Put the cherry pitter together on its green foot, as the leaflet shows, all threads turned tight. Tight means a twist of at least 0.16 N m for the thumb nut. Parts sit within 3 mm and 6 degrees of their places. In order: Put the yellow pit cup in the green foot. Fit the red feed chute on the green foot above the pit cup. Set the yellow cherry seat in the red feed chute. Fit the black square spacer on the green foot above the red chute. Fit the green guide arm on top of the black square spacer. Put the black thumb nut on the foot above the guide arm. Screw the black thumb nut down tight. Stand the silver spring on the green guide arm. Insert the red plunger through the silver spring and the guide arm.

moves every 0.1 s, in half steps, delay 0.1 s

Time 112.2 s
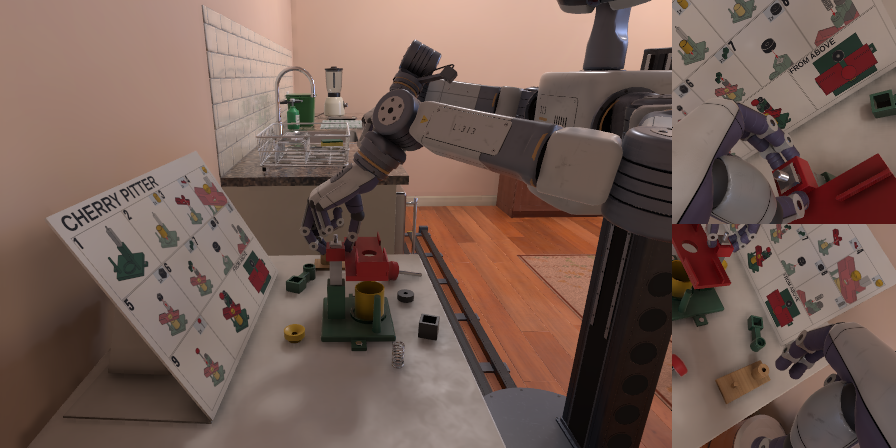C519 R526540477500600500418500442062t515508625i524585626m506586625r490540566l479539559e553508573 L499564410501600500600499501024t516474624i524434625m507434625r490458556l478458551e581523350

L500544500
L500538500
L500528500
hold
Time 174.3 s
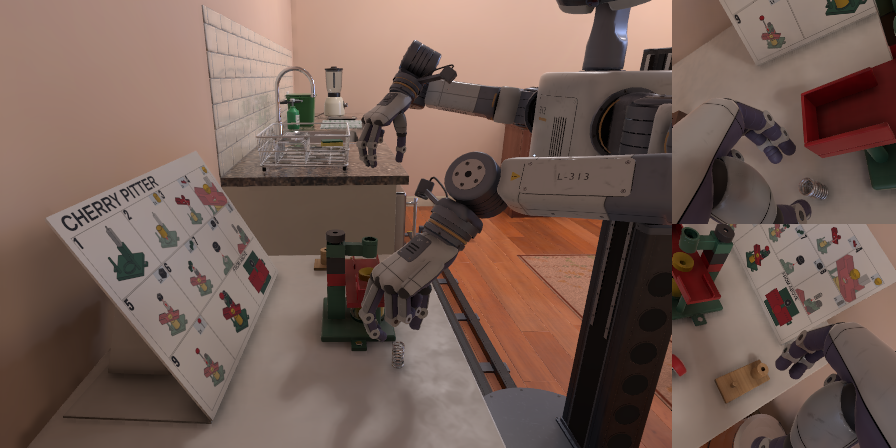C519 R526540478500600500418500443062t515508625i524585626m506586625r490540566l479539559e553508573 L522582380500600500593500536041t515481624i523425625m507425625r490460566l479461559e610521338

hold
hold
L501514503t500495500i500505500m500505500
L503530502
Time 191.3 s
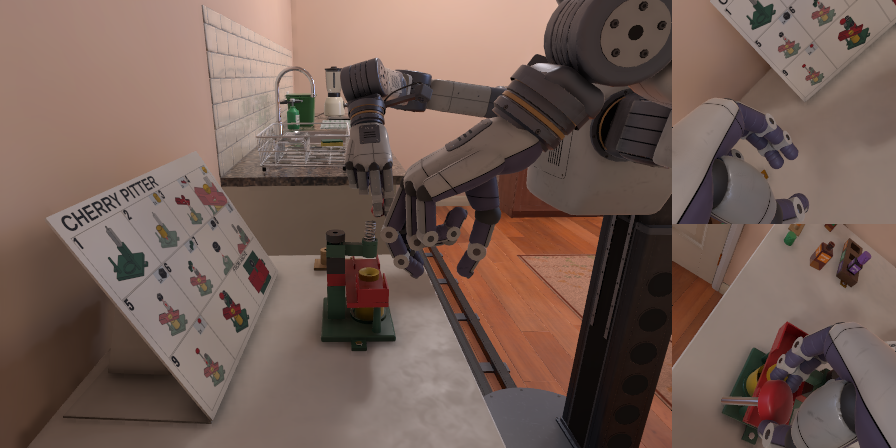C519 R519549427505600508495508400032t515523624i524570626m506569625r490542556l478542551e544506523 L526540342500600500599500483030t515476624i524431626m506430625r490460566l479461560e626519336

R494442462502512537500
R492440461501512539500
R492442461499512538500
R494442462499512538500
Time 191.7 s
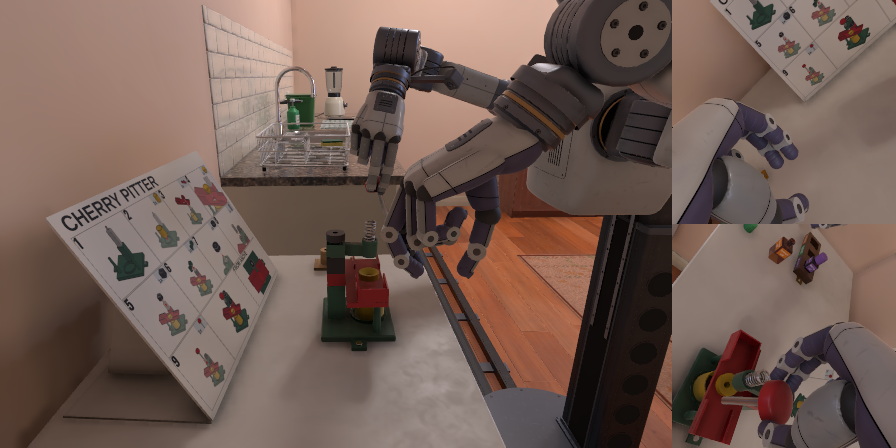C519 R516537419479597509484506401032t515523624i524570626m506569625r490542556l478542551e549493517 L526540342500600500599500483030t515476624i524431626m506430625r490460566l479461560e626519336

R492456464500510536500
R495480468501508532500e514486468
R496508476500506522500e499516480
R496530488500504512500e490528489
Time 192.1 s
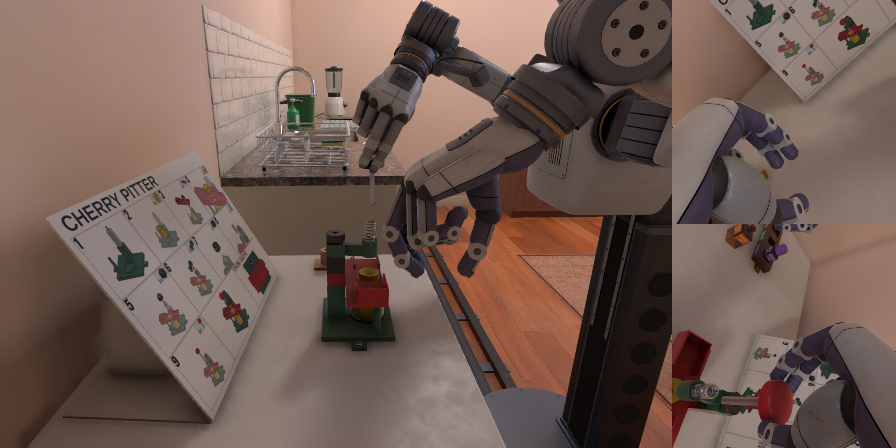C519 R514528411456589512476501403032t515523624i524570626m506569625r490542556l478542551e554485510 L526540342500600500599500483030t515476624i524431626m506430625r490460566l479461560e626518336

R497532498
hold
hold
hold
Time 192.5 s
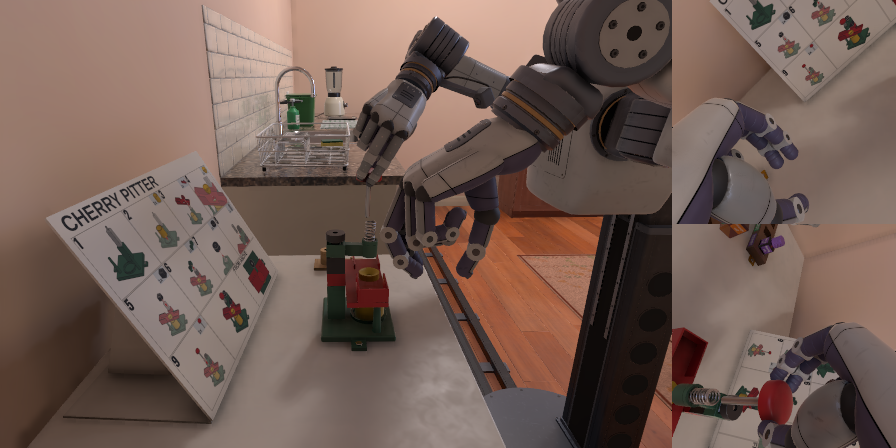C519 R514532410452587513475500403032t515523624i524570626m506569625r490542556l478542551e552489509 L526540342500600500599500483030t515476624i524431626m506430625r490460566l479461560e626518336

R500500500
R500502500
R504510501498500499500
R511520502496500499500
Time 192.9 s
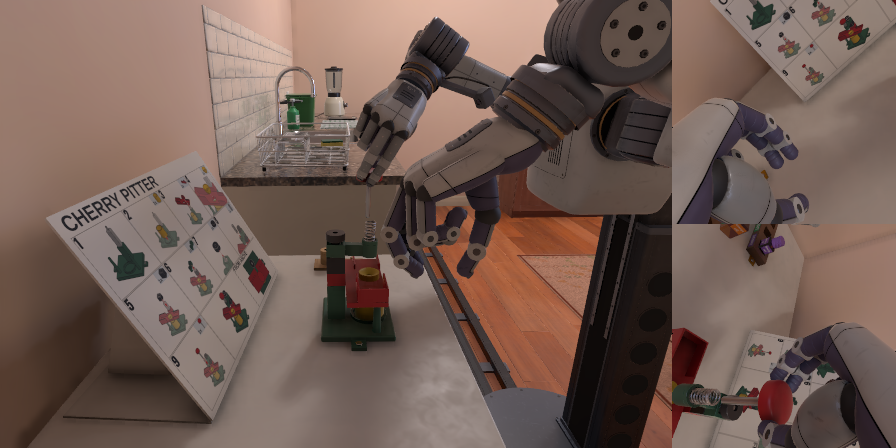C519 R514533410452587513475500403032t515523624i524570626m506569625r490542556l478542551e552489509 L526540342500600500599500483030t515476624i524431626m506430625r490460566l479461560e626518336

R506530502e488524507
R502536501e485538505
R498538499e487538501
R498532499e493524500
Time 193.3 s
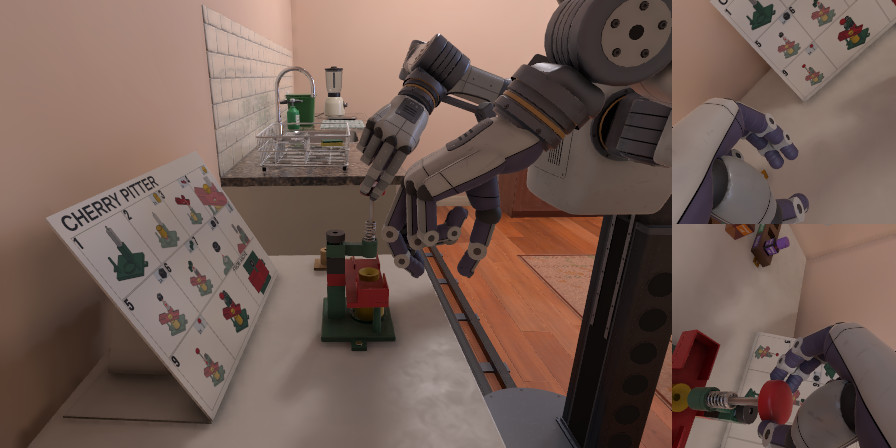C519 R515539410452587511475498403032t515523624i524570626m506569625r490542556l478542551e550493510 L526540342500600500599500483030t515476624i524431626m506430625r490460566l479461560e626518336

R496520499e497512498
R496506499
hold
hold
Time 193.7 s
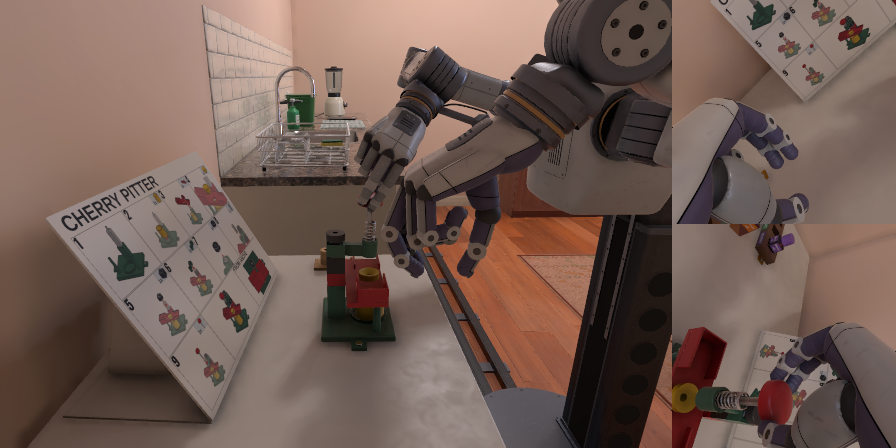C519 R514542410452587511475498403032t515523624i524570626m506569625r490542556l478542551e549496510 L526540342500600500599500483030t515476624i524431626m506430625r490460566l479461560e626519336

R502500501
R504502501
R504506501
R503514499e494520501
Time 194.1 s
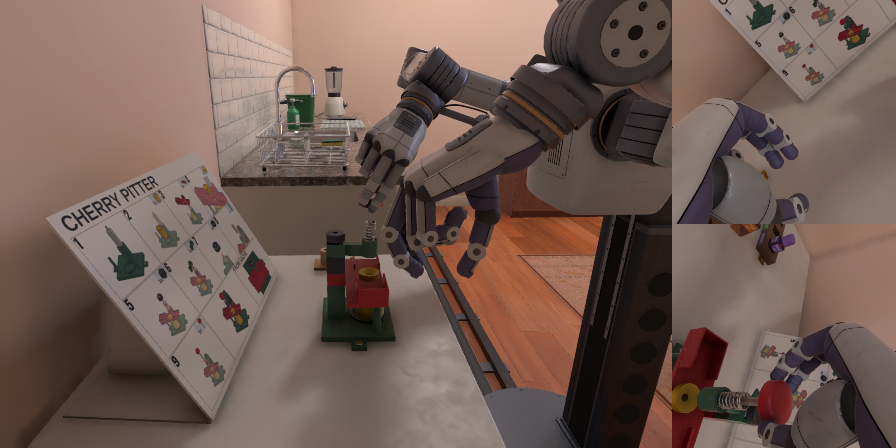C519 R515543410452587511475498403032t515523624i524570626m506569625r490542556l478542551e549497510 L526540342500600500599500483030t515476624i524431626m506430625r490460566l479461560e626519336

R500524500e490536501
R497530501
R496528499
R497520501
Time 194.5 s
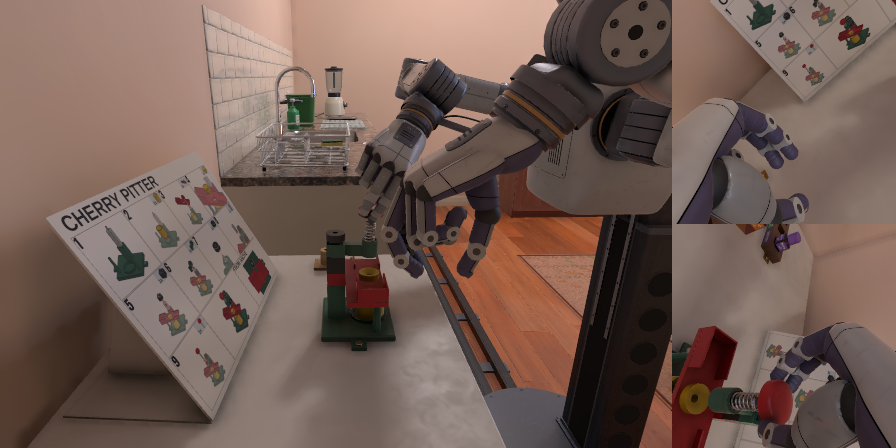C519 R514548410452587511475498403032t515523624i524570626m506569625r490542556l478542551e548502511 L526540342500600500599500483030t515476624i524431626m506430625r490460566l479461560e626518336

R500510500
hold
hold
R500500500t501514497i499493498m499493497r500501500
Rt500505499i500498499m500497499r500501500
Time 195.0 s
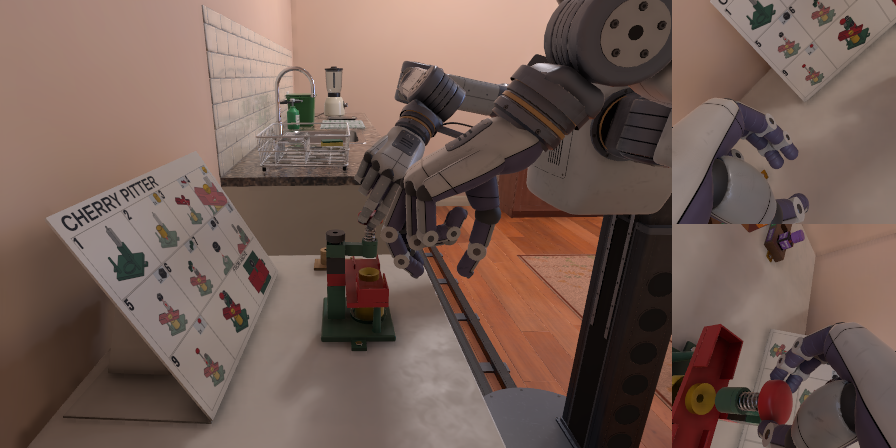C519 R514550410452587511475498403032t516523624i524570626m506569625r490542556l478542551e547503511 L526540342500600500599500483030t515476624i524431626m506430625r490460566l479461560e626518336

Rt500499500i500501500m500501500r500499500
Rt500497500i500503500m501503500r500499500
Rt500495500i500505500m500505500
Rt500484500i500518500m500519500r500499504l500499501
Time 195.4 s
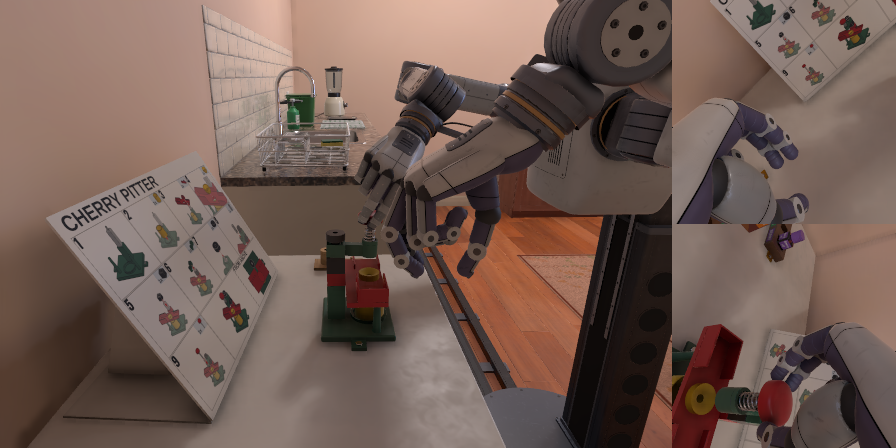C519 R514550410452587511475498403036t515520624i524572625m507571625r490542556l478542551e547503511 L526540342500600500599500483030t515476624i524431626m506430625r490460566l479461560e626518336

Rt500484500i500517500m500518500l500498505
Rt500488500r500499507l500499504
Ri500504500r500499505l500499503
Rt500499500m500501500r500500504l500500502
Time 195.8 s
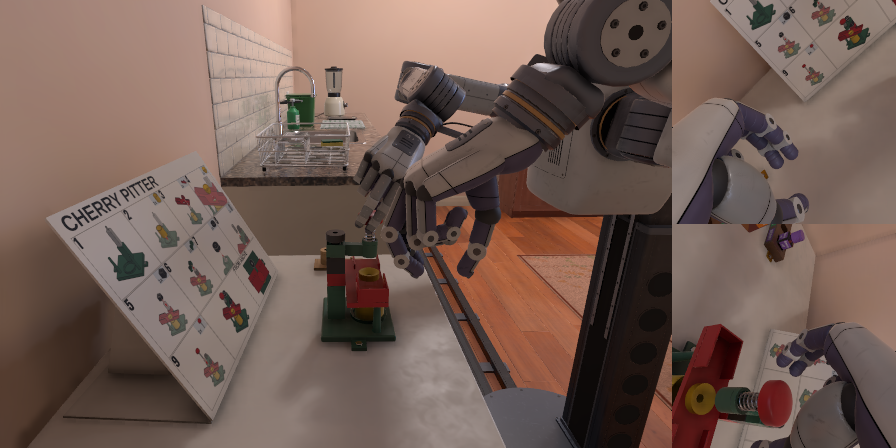C519 R514550410452587511475498403070t515505624i524589625m507589625r490541562l478540555e547503511 L526540342500600500599500483030t515476624i524431626m506430625r490460566l479461560e626518336

R500496500r500500502
R500476500r500500502l501500502
R504454505
R520434520l500500502
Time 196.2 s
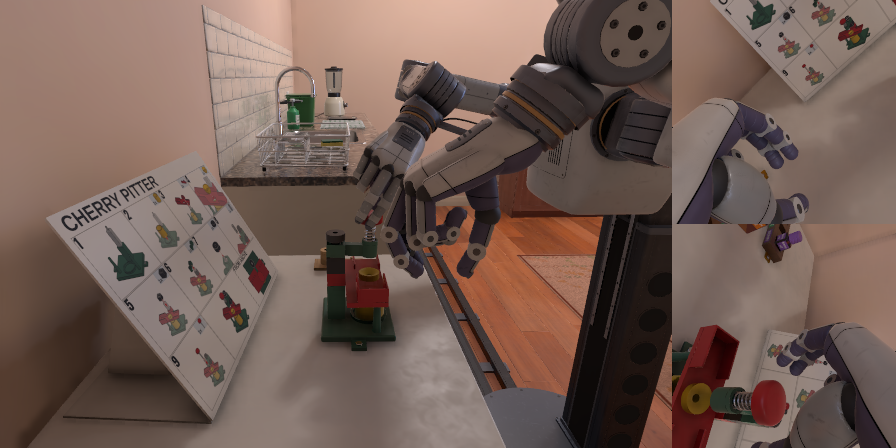C519 R514546410452587511475498403070t515504624i524590626m507590625r490540565l478540557e548502511 L526540342500600500599500483030t515476624i524431626m506430625r490460566l479461560e626518336

R538428537l500500502
R553440554
R560458561e501460560
R551474553
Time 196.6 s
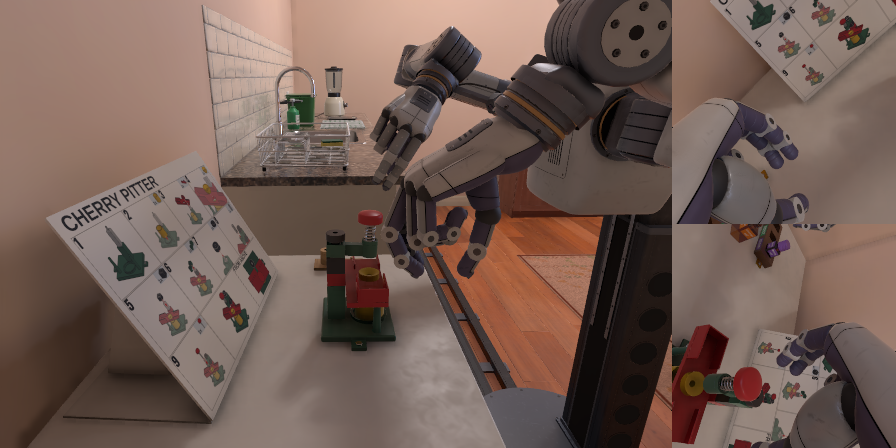C519 R523534418452587511475498403070t515504624i524590626m507590625r490540566l478540559e548495517 L526540342500600500599500483030t515476624i524431626m506430625r490460566l479461560e626518336

R536486536
R520496518
hold
R500500500
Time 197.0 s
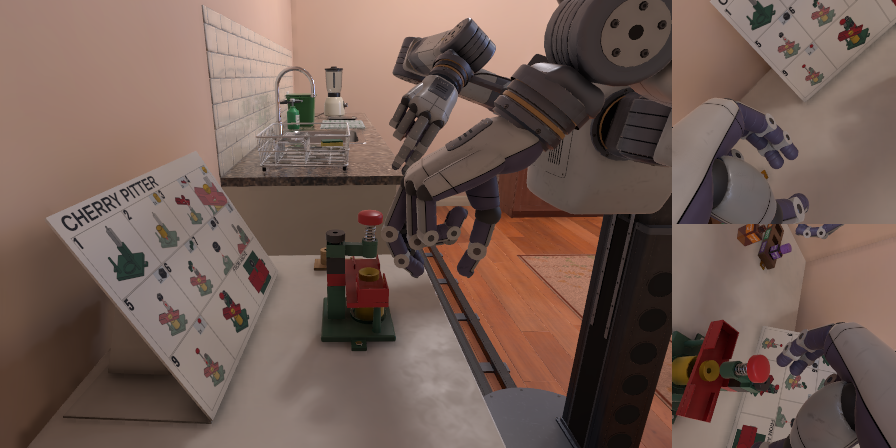C519 R529531425452587511475498403070t515504624i524590626m507590625r490540566l478540559e548491525 L526540342500600500599500483030t515476624i524431626m506430625r490460566l479461560e626518336

R500500500
hold
hold
hold
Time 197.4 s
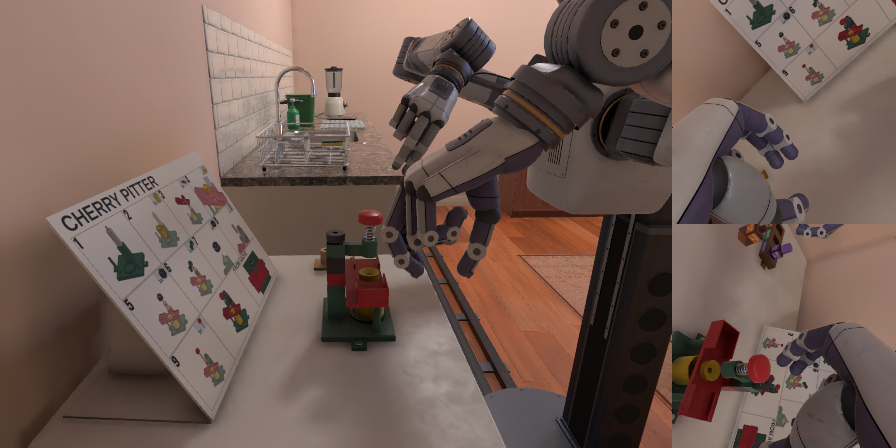C519 R529531425452587511475498403070t515504624i524590626m507590625r490540566l478540559e548491525 L526540342500600500599500483030t515476624i524431626m506430625r490460566l479461560e626518336

hold
hold
hold
hold
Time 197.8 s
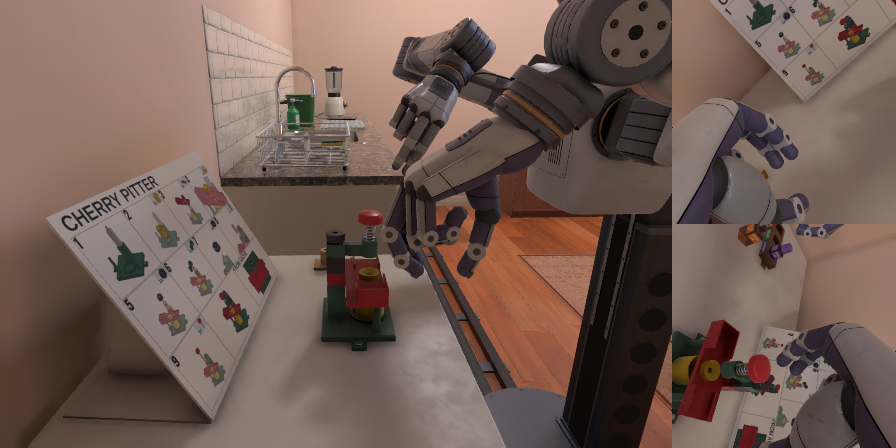C519 R529531425452587511475498403070t515504624i524590626m507590625r490540566l478540559e548491525 L526540342500600500599500483030t515476624i524431626m506430625r490460566l479461560e626518336

done
